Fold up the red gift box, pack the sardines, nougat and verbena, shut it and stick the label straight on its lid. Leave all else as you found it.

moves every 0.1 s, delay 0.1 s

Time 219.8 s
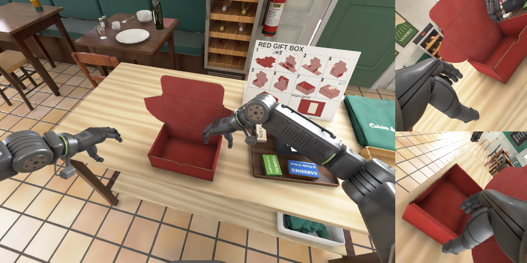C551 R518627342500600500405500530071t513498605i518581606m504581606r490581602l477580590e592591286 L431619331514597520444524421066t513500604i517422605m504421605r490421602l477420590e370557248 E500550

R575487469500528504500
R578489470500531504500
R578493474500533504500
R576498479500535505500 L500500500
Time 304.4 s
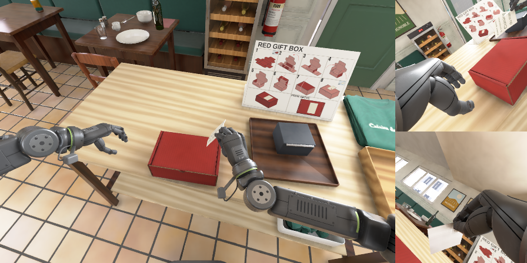C551 R507609336470547583484412544000t512536604i517543606m503543605r489541601l476540592e593607266 L437619335535593507448526419034t513484604i517437605m503437605r489436602l477434592e371564253 E500550

R465499497
R488499498
Rt503506498i500494498m500498499
hold
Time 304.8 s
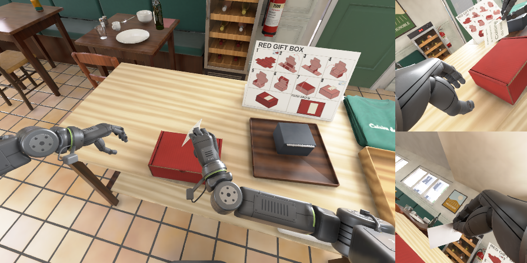C551 R495609335471547583484412544000t512535604i517543606m504543604r489541601l476540592e586611268 L437619335535593507448526419034t513484604i517437605m503437605r489436602l477434592e372563253 E500550

hold
Rt502506498i500495498
hold
R503500499
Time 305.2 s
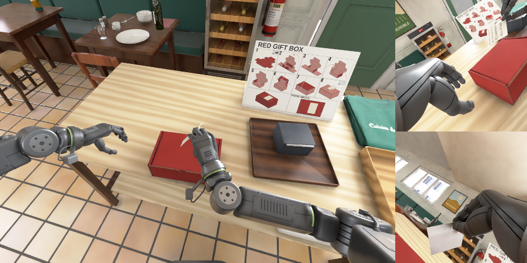C551 R495609335470547583484412544000t513535604i517543606m503543604r489541601l476540592e585611268 L437619335535593507448526419034t513484604i517437605m503437605r489436602l477434592e371564253 E500550

hold
hold
hold
hold
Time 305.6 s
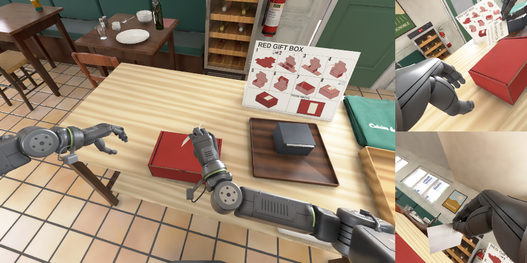C551 R495609335470547583484412544000t513535604i518543606m503543604r489541601l476540592e585611268 L437619335535593507448526419034t513484604i517437605m503437605r489436602l477434592e371564253 E500550

R501502498501502505500 L511500506500506503500
R502505497501504509500 L522501512501513507500
R503508497502505513500 L531502517502518510500
R503508496502505514500 L534503519502520511500
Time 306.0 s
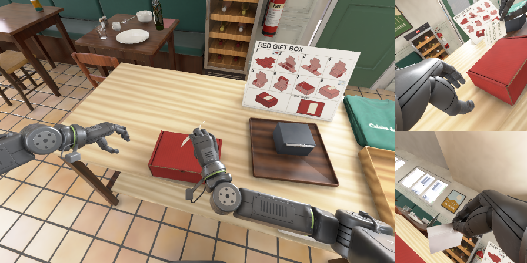C550 R495610335470545584488411544000t513535604i518543606m503543604r489541601l476540592e585612267 L439620337533594505443524422034t513484604i517437605m503437605r489436602l477434592e373566256 E500550

R503508496502505514500 L534503519502521511500
R502508495501506514500 L534503519502521511500
R502508495501506514500 L534502519502521511500
R502508496501506514500 L534502519502520511500
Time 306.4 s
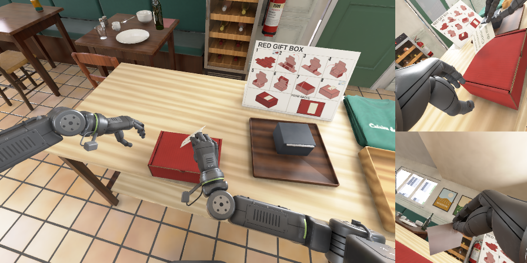C551 R496613334468538587506410542000t513535604i518543606m503543604r489541601l476540592e580617262 L451621343521598501422517440034t513484604i517437605m503437605r489436602l477434592e381574272 E500550

R503508496502505514500 L534503519502520511500
R502508496502505514500 L535503518502520511500
R502509495502506514500e483512483 L535503518502520511500
R502508495501506513500e481514479 L533502517502519511500
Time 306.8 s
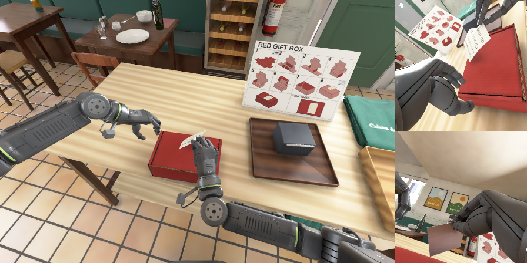C551 R496615333468532589521411540000t513535604i518543606m503543604r489541601l476540592e577619260 L460623349510599499410509457034t513484604i517437605m503437605r489436602l477434592e389576282 E500550

R502506496501504509500e486511482 L524501512502514508500
hold
R501500499500501502500 L505499502501503502500
hold
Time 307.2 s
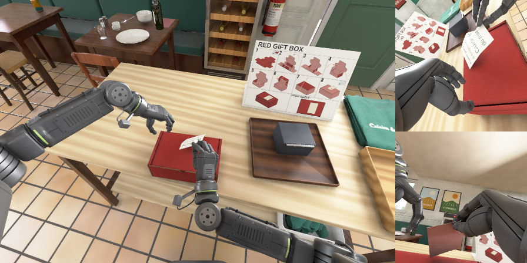C551 R497617332469528591533413537000t513535604i518543606m503543604r489541601l476540592e572622254 L468623353501600500403500474034t513484604i517437605m503437605r489436602l477434592e399577292 E500550

L500500499
hold
hold
L501499499
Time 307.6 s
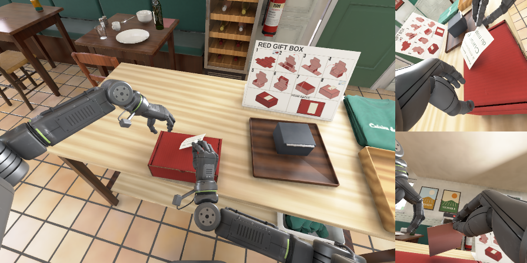C551 R497617332469528591534414538000t513535604i518543606m503543604r489541601l476540592e572622254 L468623354500600500403500475034t513484604i517437605m503437605r489436602l477434592e399577292 E500550

L502499499
hold
hold
hold
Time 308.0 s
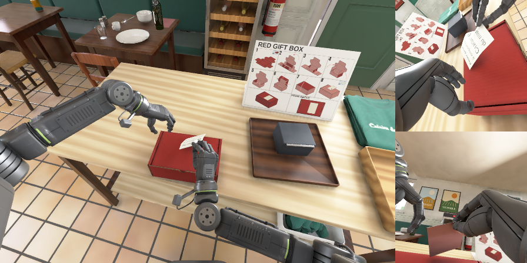C551 R497617332469528591534414538000t513535604i518543606m503543604r489541601l476540592e572622254 L469623354500600500403500474034t513484604i517437605m503437605r489436602l477434592e400577292 E500550

R500500498500503503500e490505492
R499500498499507506500e479509484
R499500497499511509500e469512477
R499500497499512509500e465512476
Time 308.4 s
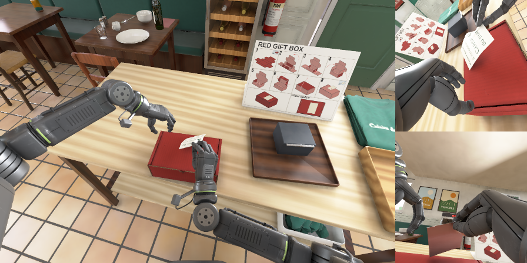C551 R496617332471527592537415537000t513535604i518543606m503543604r489541601l476540592e569624252 L469623354500600500403500474034t513484604i517437605m503437605r489436602l477434592e399577292 E500550

R499501497498512509500
R499501497498512509500t503506498
R499504496498511508500
R499507495499509507500e476503488
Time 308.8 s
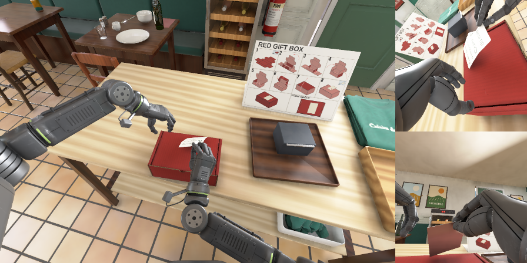C551 R496617332482526595552421532000t513535604i518543606m503543604r489541601l476540592e557627245 L469623354500600500403500474034t513484604i517437605m503437605r489436602l477434592e400577292 E500550

R499512493e480503483
R499516491500503503500e484502480
R499519490e487502480
R500520490e491501485
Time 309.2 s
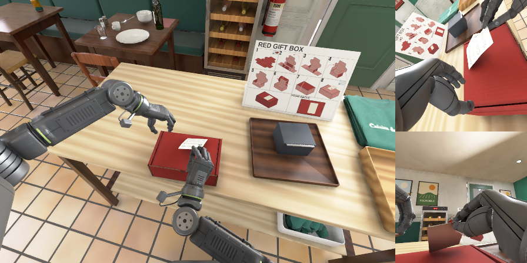C551 R496621330487526596558424529000t513535604i518543606m503543604r489541601l476540592e551628239 L469623354500600500403500474034t513484604i517437605m503437605r489436602l477434592e400577292 E500550

R500519492
R500519492
R500518493
R500516493e496500494
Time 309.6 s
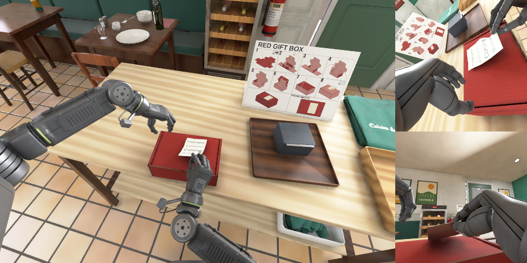C551 R496627328487526596558424529000t513535604i518543606m503543604r489541601l476540592e550628237 L469623354500600500403500474034t513484604i517437605m503437605r489436602l477434592e400577292 E500550

R500511495e496500494
hold
hold
hold
